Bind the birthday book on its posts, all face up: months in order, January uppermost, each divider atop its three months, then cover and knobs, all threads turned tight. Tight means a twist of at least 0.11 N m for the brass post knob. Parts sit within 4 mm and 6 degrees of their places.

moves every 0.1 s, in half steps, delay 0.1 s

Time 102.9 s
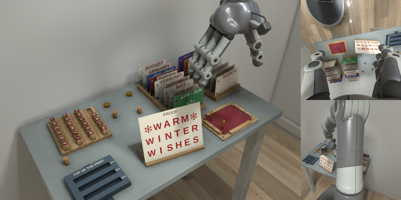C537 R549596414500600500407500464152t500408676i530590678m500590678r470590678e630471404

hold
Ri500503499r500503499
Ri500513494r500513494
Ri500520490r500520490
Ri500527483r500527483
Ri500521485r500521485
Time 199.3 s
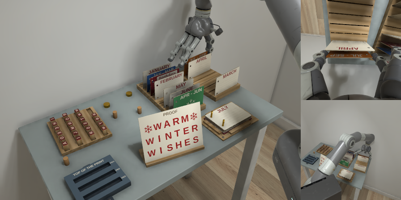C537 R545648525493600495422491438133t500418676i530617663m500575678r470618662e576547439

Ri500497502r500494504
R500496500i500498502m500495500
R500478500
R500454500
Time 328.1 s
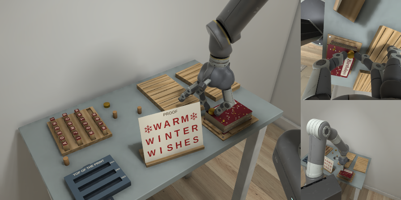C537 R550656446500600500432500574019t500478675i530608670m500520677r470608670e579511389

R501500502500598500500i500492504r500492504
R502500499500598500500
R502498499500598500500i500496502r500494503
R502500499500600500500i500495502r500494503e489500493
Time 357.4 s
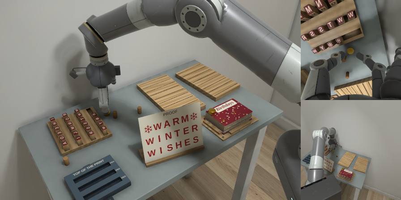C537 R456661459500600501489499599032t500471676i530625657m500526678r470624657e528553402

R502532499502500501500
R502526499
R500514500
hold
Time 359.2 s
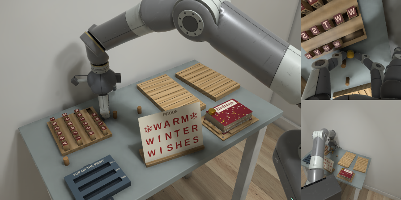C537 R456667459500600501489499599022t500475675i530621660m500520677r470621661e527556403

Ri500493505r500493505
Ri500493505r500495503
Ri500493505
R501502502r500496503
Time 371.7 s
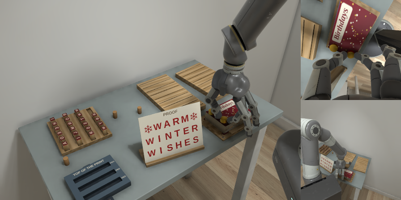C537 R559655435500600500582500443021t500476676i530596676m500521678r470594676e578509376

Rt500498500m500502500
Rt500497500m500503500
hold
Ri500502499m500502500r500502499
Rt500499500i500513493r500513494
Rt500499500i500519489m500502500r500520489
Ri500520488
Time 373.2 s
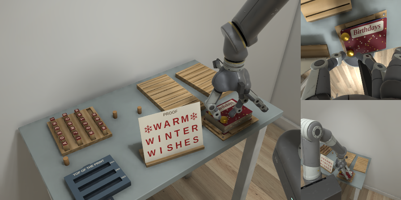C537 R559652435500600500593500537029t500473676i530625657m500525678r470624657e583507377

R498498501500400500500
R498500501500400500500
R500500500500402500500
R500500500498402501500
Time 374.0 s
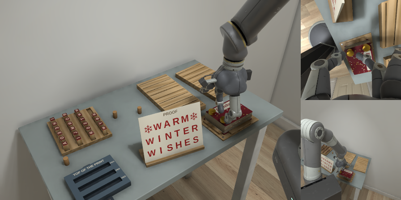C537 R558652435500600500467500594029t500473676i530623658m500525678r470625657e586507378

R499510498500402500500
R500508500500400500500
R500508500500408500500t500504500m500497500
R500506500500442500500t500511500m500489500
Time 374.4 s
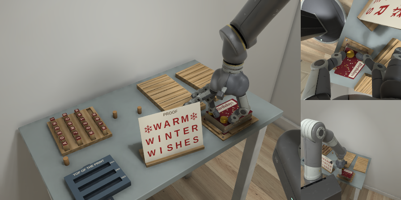C537 R558655435500600500411500546029t500473676i530623658m500525678r470625657e586508380

R500502500500478500500t500511500
Rt500500499i500501499m500500499r500499501
R499500502500510500500t500503497i500498501m500494496r500496504
R499502502500544500500t500508496i500494505m500487494r500493506
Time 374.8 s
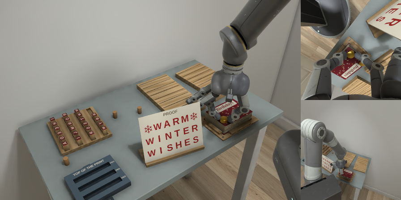C537 R558655435500600500405500530022t500476676i530623659m500521678r470624657e586508381

R500500500500580500500t500510496i500492506m500487495r500492507
R500498500501596502500t500511496i500493505m500486495r500490507
R500500500501600502500t500511496i500496503r500493505
R500500500500600500500i500499501r500494504
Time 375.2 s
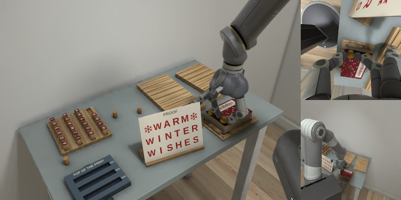C537 R558655435500600500438500579019t500477675i530609670m500519677r470613667e585508380

R501498502500600500500r500492505
R501498502500600500500
R500500500500598500500i500499500r500494503
R500500500500600500500r500495503
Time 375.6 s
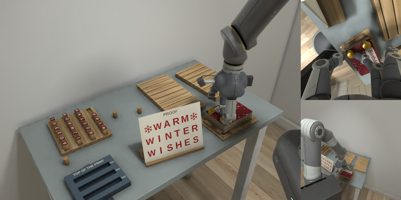C537 R559655435500600500510500599019t500477675i530609670m500519677r470605672e583508379

R500498500500600500500i500499500r500495502
R500500500500600500500i500495503r500495502
R502500499500600500500i500493504
R502498499500600500500r500496502
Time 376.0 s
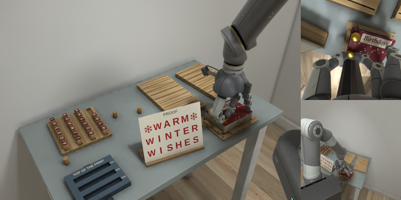C537 R559655435500600500576500565019t500477675i530605672m500519677r470598675e580508378

R500500500500600500500
R499500498500600500500i500497501
R499500498500600500500
R500500500500600500500i500497501
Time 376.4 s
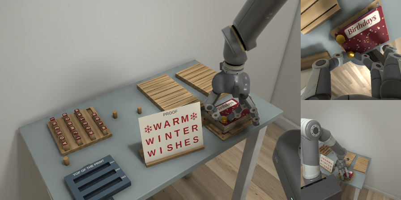C537 R559655435499600500600501494019t500477675i530599675m500519677r470595676e578509376

R500498500499592498500i500496501
R499498498499556498500
hold
R502500499500502500500
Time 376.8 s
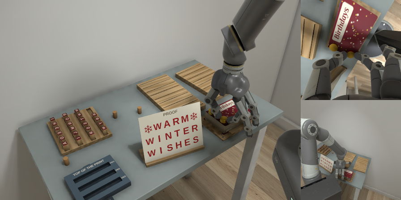C537 R559655435500600500582500443019t500477675i530594676m500519677r470595676e574509374

hold
Rt500508498m500489497
Rt500503499m500496499
Rt500499500m500501500
Rt500498500m500502500
Rt500498500m500502500
hold
Ri500502499m500501500r500502499
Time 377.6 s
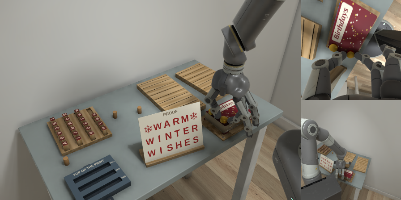C537 R559655435500600500582500443024t500474675i530594676m500522677r470595676e574509374

hold
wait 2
R500498500500496500500
R500496500500460500500
R500492500500418500500
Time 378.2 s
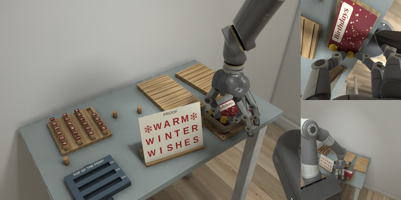C537 R559655434500600500585500448025t500474675i530596675m500522677r470596676e574509374

R501490502500402500500i500502499m500501500r500502499
R499490502500400500500t500499500i500515492m500502500r500515492
R498490501500400500500i500520489r500517490
R500490500500402500500t500498500m500502500r500519487
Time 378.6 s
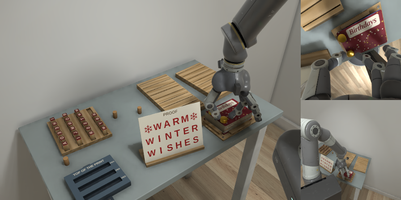C537 R559653435500600500598500519026t500474675i530605671m500524677r470605671e580508375

R500494500500402500500i500514490r500514490
R500498500500400500500i500510492r500511492
R498500501498400501500r500506495
R500500500498402501500
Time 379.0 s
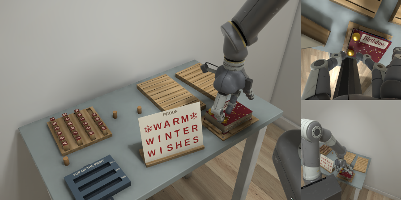C537 R559652435500600500558500581029t500472676i530622659m500525677r470623658e584507376

R501500502500402500500r500502498
R500500500500400500500i500501499r500504497
R499504498500400500500
R498508501500402500500r500502498
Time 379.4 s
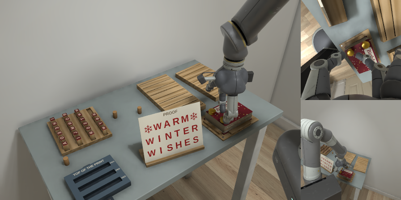C537 R558652435500600500486500599030t500472676i530624657m500525677r470623658e585507377

R500510500500402500500
R499510498500400500500
R499510498500400500500
R500508500500408500500t500503500m500497500
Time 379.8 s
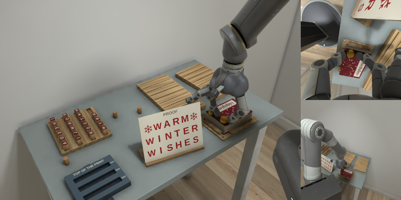C537 R558654435500600500421500562030t500472676i530624657m500525677r470625657e585508379

R500506500500442500500t500511500m500489500
R500502500500478500500m500490501
R500500500500498500500t500500499m500501500
R498500501500510500500t500503498i500496503m500495497r500496504
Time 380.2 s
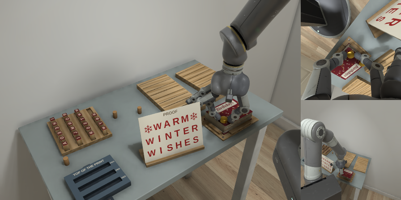C537 R558655435500600500404500529021t500477677i530624657m500520679r470625657e585508380

R499502502500544500500t500507496i500493506m500488493r500493506
R501500502500578500500t500510496i500492506m500485494r500493506
R500498500500596500500t500512496i500492506m500485494r500492506
R500500500500600500500i500492506m500485495r500492506
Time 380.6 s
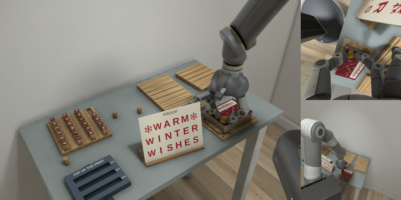C537 R558655435500600500424500565020t500476675i530617663m500519677r470618662e584508380

R500500500500600500500i500492505r500492506
R500498500500600500500i500492505r500492505
R502498501501600502500t500510497i500492505r500492505
R502500501500600500500i500492505r500493504
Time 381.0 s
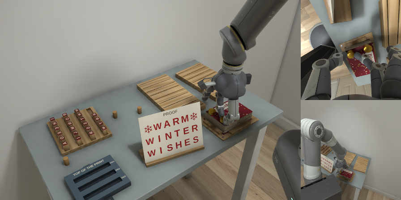C537 R558655435500600500491500600020t500477675i530607669m500520677r470608670e582508379

R500500500500600500500i500492505r500492504
R500500500500598500500i500492504
R502500499500600500500i500494503r500494503
R502500499500600500500r500494503
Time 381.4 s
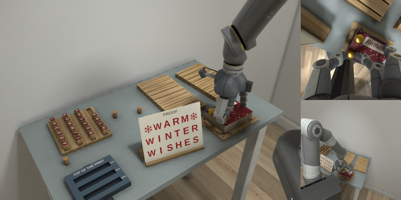C537 R559655435500600500562501578020t500477675i530598675m500520677r470600674e579508378

R501500498500600500500
R501500498500600500500
R499500498499600498500
R499500498499598498500
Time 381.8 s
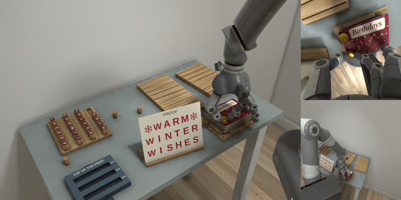C537 R559655435499600500599501512020t500477675i530596676m500520677r470595676e576509376

R499500498500598500500
R499500498500592500500
R500500500500558500500e487502491
hold
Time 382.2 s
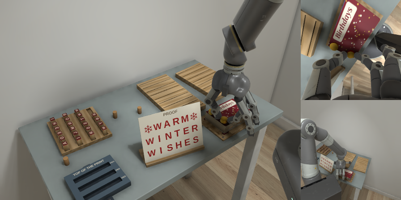C537 R559655435500600500584500446020t500477675i530596676m500520677r470595677e571510373

hold
hold
Rt500508498i500499500m500488496
Rt500503499m500496499
Rt500499500i500501500m500501500
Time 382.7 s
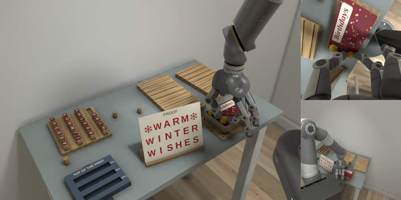C537 R559655435499600500582500443022t500476676i530595676m500521678r470595677e571510373

Rt500498500i500501500m500502500
Rt500497500m500503500
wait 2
Rt500499500i500513493m500501500r500514493
Rt500499500i500517490m500501500r500517491
R500500500500502500500i500516490m500501500r500517490
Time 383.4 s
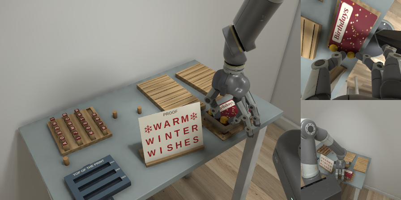C537 R559655435499600500582500443027t500473676i530602673m500524678r470602673e571510373

R500498500500496500500i500516489m500501500r500513491
R500496500500458500500i500513490m500501500r500511492
R500492500500418500500i500509493r500509492
R500490500500402500500i500503497r500506494
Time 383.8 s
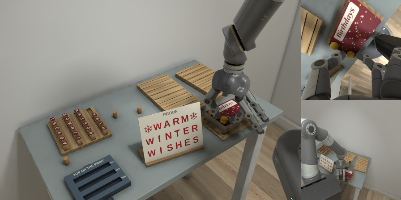C537 R559655435500600500593500462029t500473676i530621660m500525678r470619662e572510373

R500490500500400500500i500504496
R501490502500400500500r500503497
R499490502500402500500i500504496r500503497
R498494501500402500500i500505496r500503497
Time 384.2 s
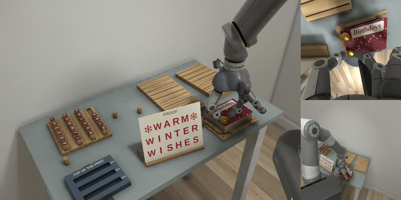C537 R559653435500600500593500537029t500473676i530621660m500525678r470618663e579508375

R499498498500402500500r500503497
R500500500500402500500i500503497r500504496
R500500500500402500500
R498500501500400500500r500506495
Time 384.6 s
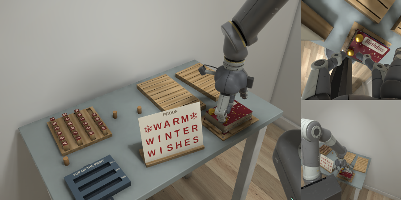C537 R559652435500600500542500591029t500473676i530625657m500525678r470615665e583507376

R498502501500400500500
R500504500500402500500
R499508498500402500500r500505496
R499510498498402501500r500505496
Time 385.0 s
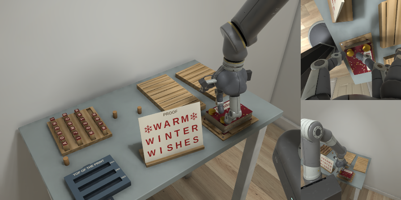C537 R558653435500600500467500595029t500473676i530625656m500525678r470618663e584507377

R500510500498402501500r500505496
R500508500500400500500r500504496
R499508498500406500500t500504500m500496500
R499506498500442500500t500512500m500488500
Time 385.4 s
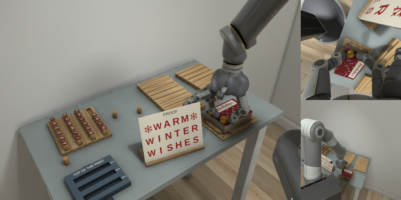C537 R558655435500600500411500546029t500473676i530625656m500525678r470623658e584508379

R500502500500478500500t500502499i500499501m500497499
Rt500504498i500495504m500494497r500496503
R499500502500510500500t500507496i500493506m500488494r500493506
R499500502500546500500t500510496i500493506m500485494r500492506
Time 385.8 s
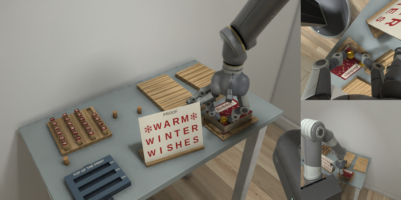C537 R558655435500600500405500530021t500476675i530622659m500520677r470622659e584508380

R501500502500578500500i500492506m500487495r500492506
R500500500500594500500t500511497i500492506m500486495r500492506
R500500500500600500500i500492506r500492505
R502498501500600500500t500510497i500492505r500492505
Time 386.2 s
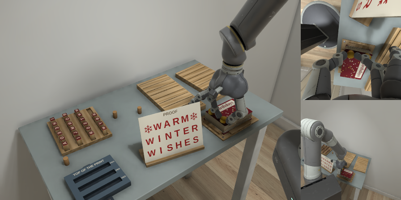C537 R558656435500600500438500578019t500477675i530613666m500519677r470612666e582508380

R502500501500600500500i500492505r500492505
R500500500502600499500i500492505r500492505
R500500500502600499500i500492505r500492504
R502500499500600500500r500491504
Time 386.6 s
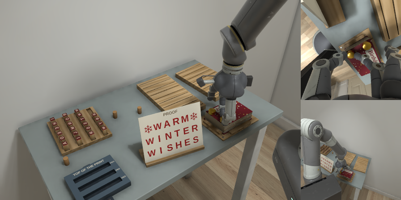C537 R558655435500600500510500600019t500478675i530603672m500520677r470603672e580508378

R502500499500600500500
R502500499500598500500
R502500499500600500500
R502500499500600500500
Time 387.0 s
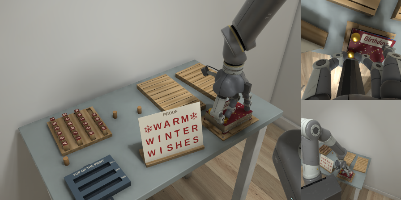C537 R559656435500600500576500565019t500478675i530599675m500520677r470595675e577509377

R499500498500598500500
R499500498500600500500
R499500498500600500500
R499500498499600498500
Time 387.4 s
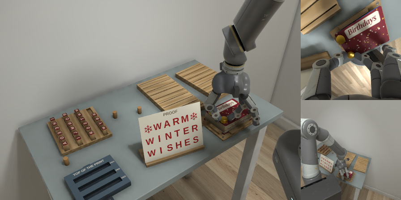C537 R559656435499600500600501493019t500478675i530599675m500520677r470595675e573510374

R499500498499592498500
R499500498502556499500
R500500500500520500500
R500500500500502500500
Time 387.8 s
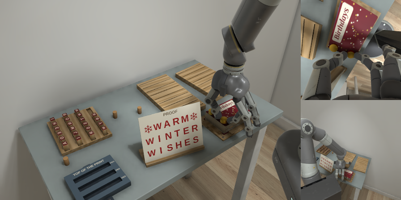C537 R559656435500600500582500443019t500478675i530599675m500520677r470595675e566512370

R500500500
hold
Rt500507497m500489496
Rt500503499m500496499
Rt500499500m500501500
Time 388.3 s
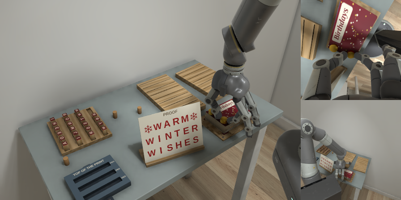C537 R559656435500600500582500443021t500477675i530599675m500521677r470595675e566512370

Rt500498500m500502500
Rt500497500m500502500
Rt500498500
Ri500502499m500501500r500502499
Rt500499500i500512493m500502500r500513494
Rt500498500i500515491r500516491
R500500500500502500500i500513491r500519488
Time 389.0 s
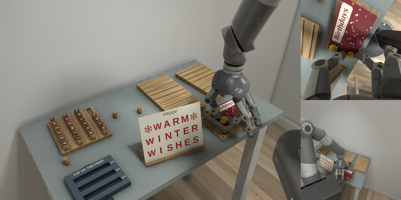C537 R559656435500600500582500443026t500474675i530606672m500523677r470603672e566512370

R500498500500496500500i500510493m500502501r500517488
R500496500500458500500i500506495r500513491
R501492502500418500500
R501490502500402500500i500505496r500503498
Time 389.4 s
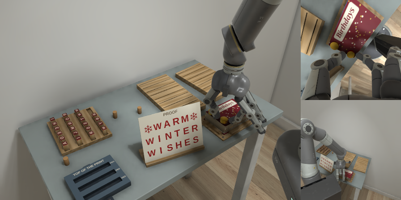C537 R559655435500600500593500462030t500473675i530615665m500525678r470623659e568511371

R500490500500400500500i500505496r500501499
R500490500500400500500i500505496
R499490502500402500500i500505496r500502498
R498494501500402500500i500505495
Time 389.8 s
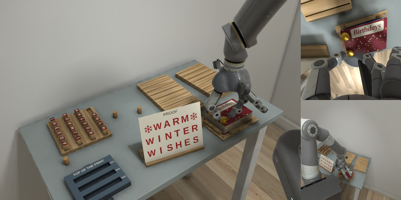C537 R559653435500600500593500537030t500472675i530620661m500526678r470623659e577508373

R500498500500402500500
R500500500500402500500i500505496
R500500500500400500500
R500500500500400500500i500505496
